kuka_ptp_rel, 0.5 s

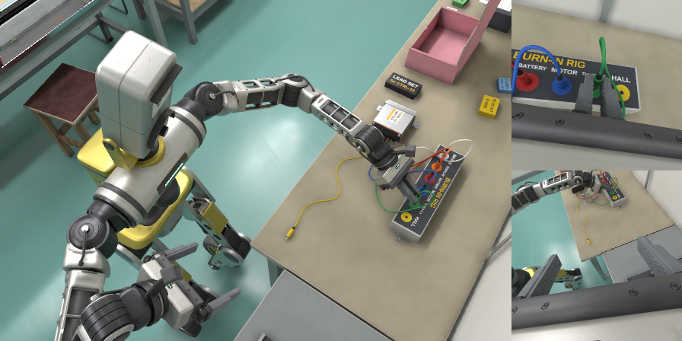R joints 83 60 -28 109 -57 90 -9, 363 -184 413, 25 78 -57, 95 -30 1, 110. L joints 48 55 -46 85 -124 41 14, 638 342 83, 80 -16 -58, -19 -98 0, 11. Torso joints 394. Base. Camera 612 -349 1163, -32 44 -84, 86 50 -7

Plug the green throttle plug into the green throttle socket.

R: PTP_REL {A1 0.07, A2 -0.30, A3 -0.25, A4 -0.26, A5 -0.25, A6 0.05, A7 -0.06}
L: PTP_REL {A1 -2.35, A2 -1.00, A3 -0.59, A4 -1.71, A5 -1.71, A6 -3.09, A7 -0.18}
L: GRIP(0.2)
